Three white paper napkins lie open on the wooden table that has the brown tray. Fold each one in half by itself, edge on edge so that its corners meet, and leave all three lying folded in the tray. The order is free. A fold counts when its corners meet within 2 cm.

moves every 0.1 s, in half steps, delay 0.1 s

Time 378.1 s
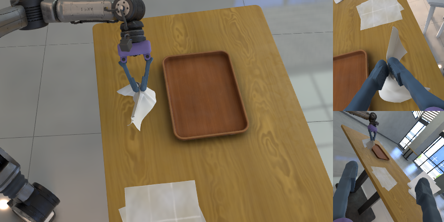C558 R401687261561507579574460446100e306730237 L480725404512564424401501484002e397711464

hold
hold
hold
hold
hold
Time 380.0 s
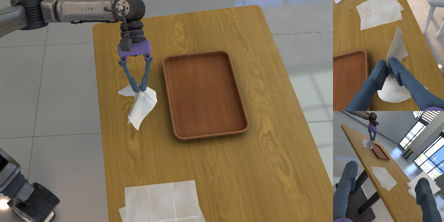C558 R401687261561507579574460446100e306730237 L480725404512564424401501484002e397711464

hold
hold
hold
hold
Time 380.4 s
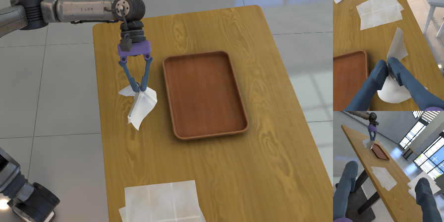C558 R401687261561507579574460446100e306730237 L480725404512564424401501484002e397711464

hold
hold
hold
hold
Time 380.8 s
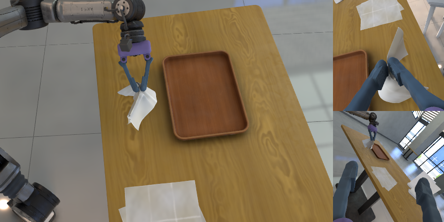C558 R401687261561507579574460446100e306730237 L480725404512564424401501484002e397711464

hold
hold
hold
hold
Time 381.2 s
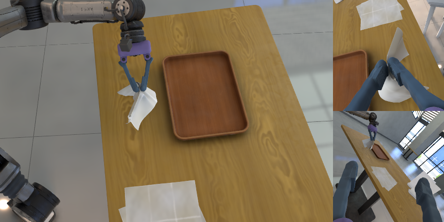C558 R401687261561507579574460446100e306730237 L480725404512564424401501484002e397711464

hold
hold
hold
hold
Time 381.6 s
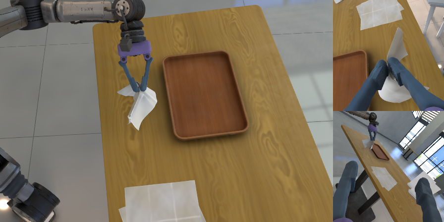C558 R401687261561507579574460446100e306730237 L480725404512564424401501484002e397711464

hold
hold
hold
hold
